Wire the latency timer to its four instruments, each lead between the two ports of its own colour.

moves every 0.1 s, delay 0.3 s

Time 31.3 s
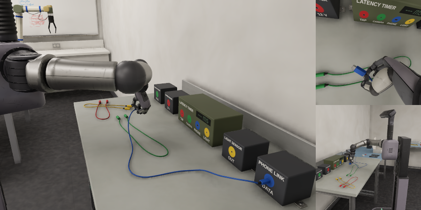C520 R480594500444569546561572466000t514530590i516543591m506538553r492535547e479538412

R542503469518535520500
R541504470520535518500
R540504471521535515500
R539506474520533513500
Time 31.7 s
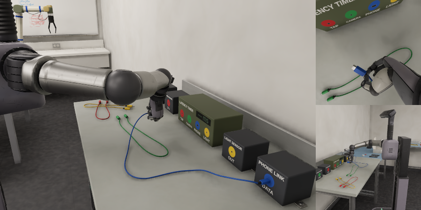C520 R494594491452546575525589462000t514530590i516543591m506538553r492535547e475541399

R537511481517527509500
R534516490512520506500
R530521498507512503500
R526522505
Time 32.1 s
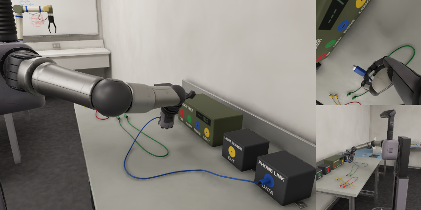C520 R508595483479519596497598480000t514530590i516543591m506538553r492535547e470544389

R521516507
R515509507
R509503504
hold
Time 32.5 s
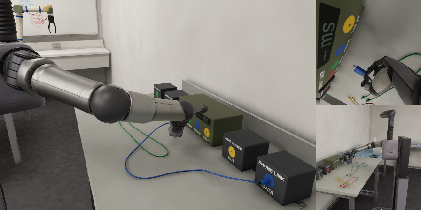C520 R518601482492510599491599489000t514530590i516543591m506538553r492535547e472548394

hold
hold
hold
hold
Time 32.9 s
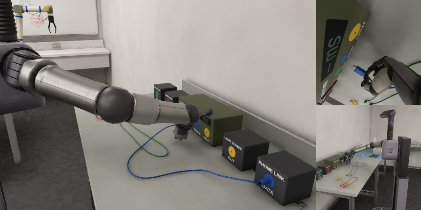C520 R522603483492510599491599489000t514530590i516543591m506538553r492535547e473549396

hold
R504502502499498501500
R509503503498497501500
R514505505498496502500
R515504505498496502500
R513503505
